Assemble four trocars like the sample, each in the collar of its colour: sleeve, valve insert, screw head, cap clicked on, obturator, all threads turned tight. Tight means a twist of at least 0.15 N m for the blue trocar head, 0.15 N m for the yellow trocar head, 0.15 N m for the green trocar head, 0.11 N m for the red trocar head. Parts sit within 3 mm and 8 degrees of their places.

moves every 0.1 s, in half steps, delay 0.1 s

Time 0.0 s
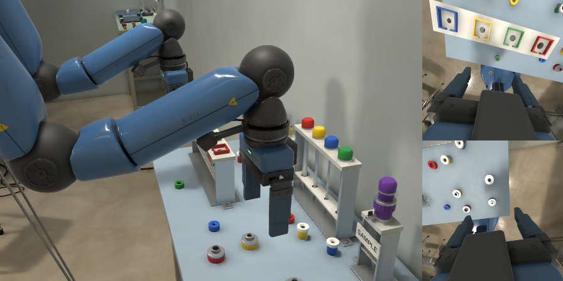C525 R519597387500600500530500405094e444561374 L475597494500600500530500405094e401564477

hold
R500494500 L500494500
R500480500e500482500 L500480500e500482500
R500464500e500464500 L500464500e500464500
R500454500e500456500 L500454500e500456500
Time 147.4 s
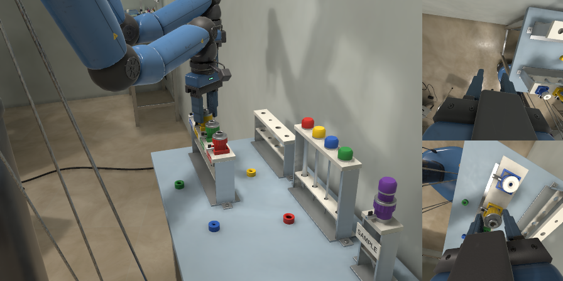C525 R493605510499600500548500588045e453547440 L498591584500600499518500402040e437547535

R500500500500382500500
R500498500500382500486
R500498500500384500500
R500500500500392500500
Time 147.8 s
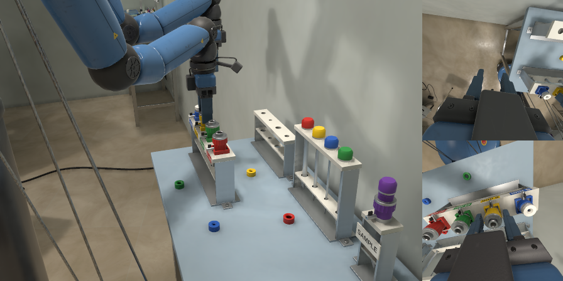C525 R493604510500600500461500592045e454547440 L498591584500600499518500402040e437547535

R500500500500432500500
R500500500500484500500
R499500498500546500500
R499500498500594500500
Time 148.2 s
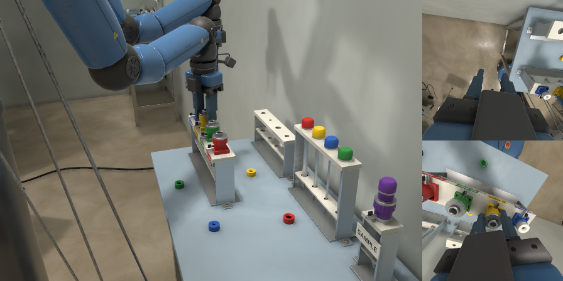C525 R493605510500600499433500574036e454547441 L498591584500600499518500402040e437547535

R500500500500614500494
R500500500500616500500
R500500500500618500500
R500500500500618500500
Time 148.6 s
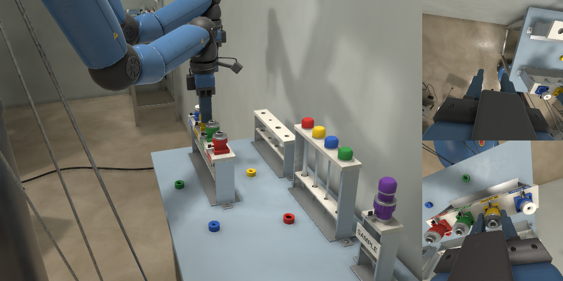C525 R493605510499600500511500599036e454547440 L498591584500600499518500402040e437547535

R500500500500616500500
R499500498500616500500
R499500498500618500500
R499500498500618500500
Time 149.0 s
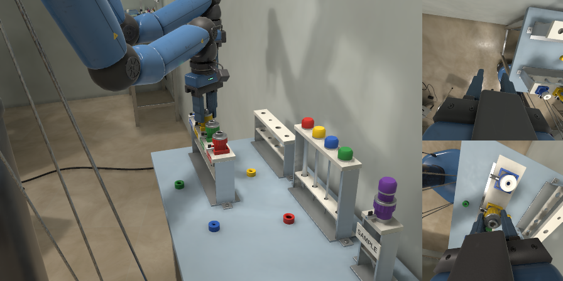C525 R493605510500600501584500554036e453547440 L498591584500600499518500402040e437547535

R499500498500616500500
R499500498500616500500
R499500498500618500500
R499500498498618501500
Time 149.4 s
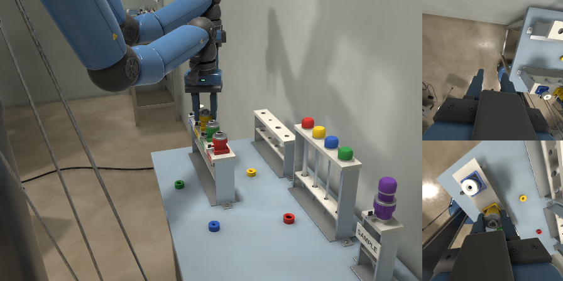C525 R493605510501600501595500468036e453547440 L498591584500600499518500402040e437547535

R499500498498618501500
R499500498500618500500
R499500498500618500500
R499500498500616500500
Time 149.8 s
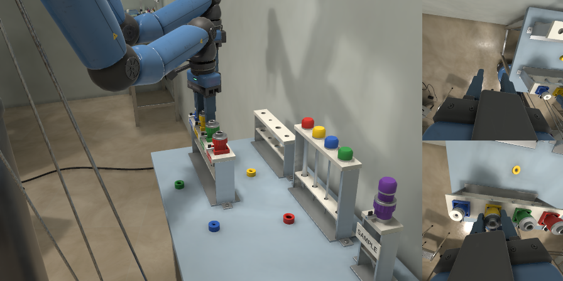C525 R493605510501600500535500406036e453547440 L498591585500600499518500402040e437547535

R499500498500616500500
R499500498500618500500
R499500498500618500500
R499500498500618500500
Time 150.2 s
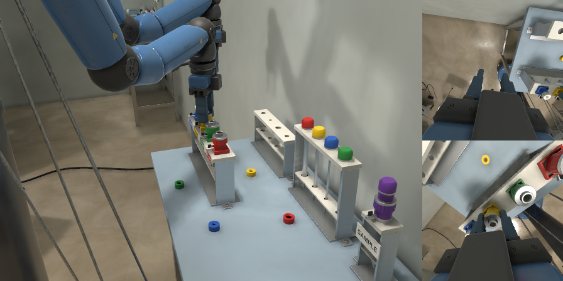C525 R493605510501600500449500414036e453547440 L498591584500600499518500402040e437547535

R499500498501616502500
R499500498501616502500
R500500500498618501500
R500500500498610501500
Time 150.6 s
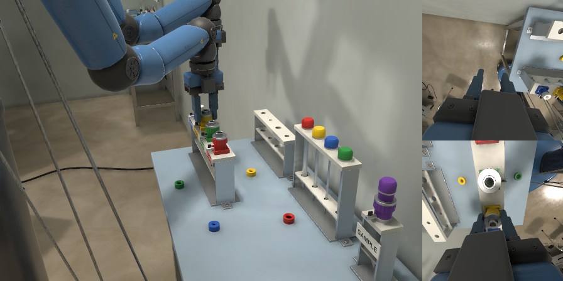C525 R493605510500600500401500486036e454547441 L498591584500600499518500402040e437547535

R500500500500568500500
hold
R500500500500504500500
hold
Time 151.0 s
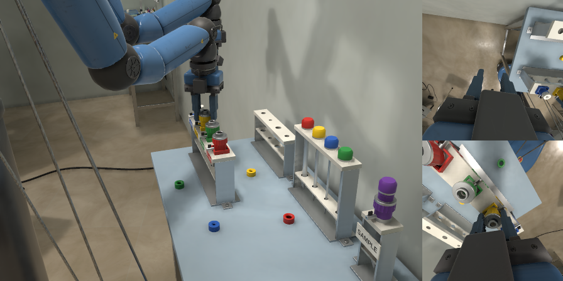C525 R493605510500600500404500527036e454547441 L498591584500600499518500402040e437547535

hold
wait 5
R500500500500502500510
R500500500500502500509
hold
